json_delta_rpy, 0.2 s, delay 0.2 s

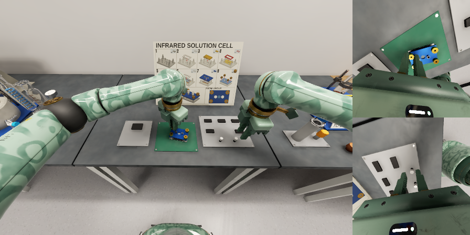R 459 -251 68, 1 0 -100, -100 0 -1, 24. L 507 16 45, 0 -1 -100, -69 -73 1, 13. Base. Head 1 49. Camera 191 1 460, 66 1 -75, 1 -100 0

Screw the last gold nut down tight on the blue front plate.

{"left": {"grip": 0.06}}
